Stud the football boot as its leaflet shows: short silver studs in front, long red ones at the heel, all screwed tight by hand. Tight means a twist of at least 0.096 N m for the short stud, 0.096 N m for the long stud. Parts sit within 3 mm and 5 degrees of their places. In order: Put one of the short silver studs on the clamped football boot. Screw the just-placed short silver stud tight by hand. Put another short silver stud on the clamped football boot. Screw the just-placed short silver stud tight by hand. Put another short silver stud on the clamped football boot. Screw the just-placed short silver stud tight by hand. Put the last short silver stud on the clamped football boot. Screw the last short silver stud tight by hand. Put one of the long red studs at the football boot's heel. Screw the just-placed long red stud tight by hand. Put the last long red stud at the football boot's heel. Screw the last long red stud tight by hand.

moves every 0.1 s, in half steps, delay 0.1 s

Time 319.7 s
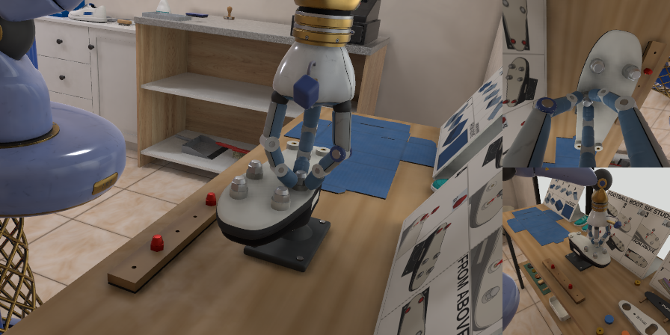C522 R521548376500600500427500568016t500485648i516504647m489510647e474473442

Rt500498499i502502499m498501499
Rt500494499i504504500m494502500
Rt500494499i502504500m494501500
Rt500496500m496500501
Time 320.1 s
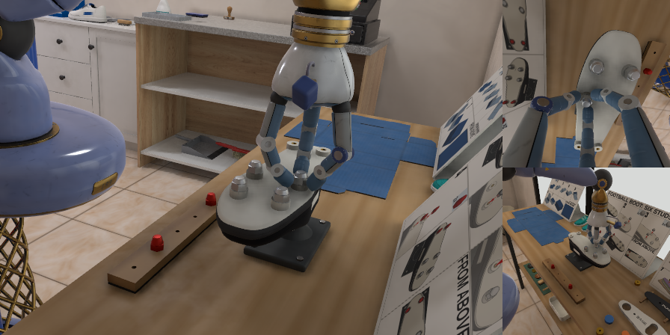C522 R521548376500600500427500568023t500480647i518507646m485512646e474473442

Rt500499500i500502500m498499500
R500494500500478500500t500501500
R500486500500432500500i500501500
R498474501500396500500
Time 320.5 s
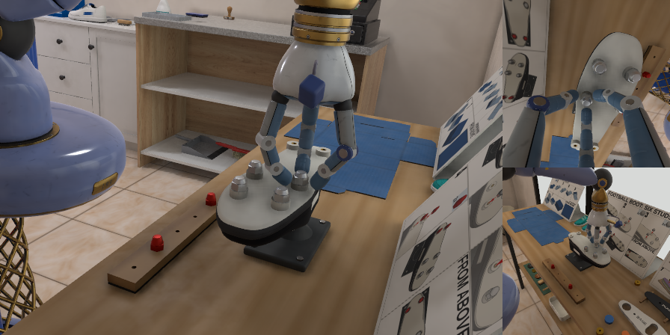C522 R521548376500600500418500558027t500479646i518510646m482511646e473472441

R497462505500384500500e472464487
R490460513500384500500e465462495
R481472528502382499500e457456501
R473484537502380499500
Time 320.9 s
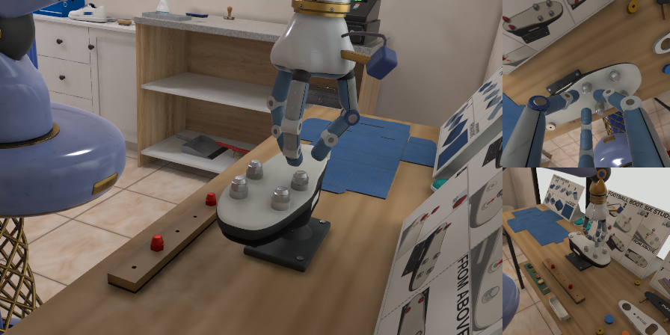C522 R519541379500600500403500476026t500479646i518510646m482511646e467465439

R471494541500382500500
R473498543501382502500
R471498544501382502500
R470498542501384502500
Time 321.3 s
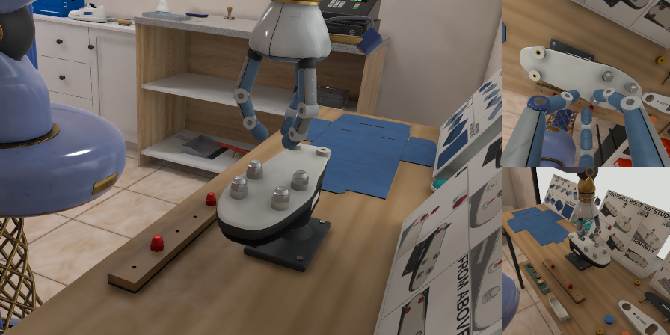C522 R513539388500600500457500410026t500479646i518510646m482511646e456455440

R470498542501384502500
R471500541503382500500
R471500541503382500500
R471500541501382502500e456478497
